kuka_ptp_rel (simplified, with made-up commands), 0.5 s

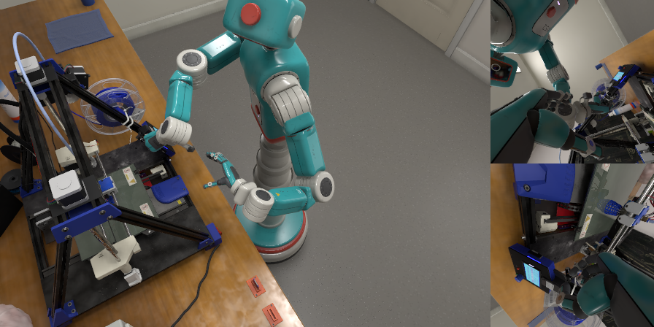R joints 98 -18 -99 55 -122 107 -152, 385 29 158, -10 -82 -56, 89 19 -42, 6, tips 11 20 72, 12 42 73, 4 29 49, -7 27 43, -14 25 39. L joints -9 39 39 118 -52 78 56, 281 210 201, 83 -50 -26, 42 86 -31, 63, tips 10 8 81, 14 -69 82, 3 -70 83, -8 -70 80, -19 -69 68. Torso joints 322. Camera 339 696 921, -17 -55 -82, -95 31 -1

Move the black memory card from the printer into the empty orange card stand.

R: PTP_REL {A1 3.95, A2 -0.22, A3 -4.71, A4 1.09, A5 6.49, A6 -2.20, A7 2.07}
L: PTP_REL {A1 -3.21, A2 3.30, A3 0.31, A4 0.63, A5 3.37, A6 -3.33, A7 -2.21}
SET_torso({t1 -18.7})
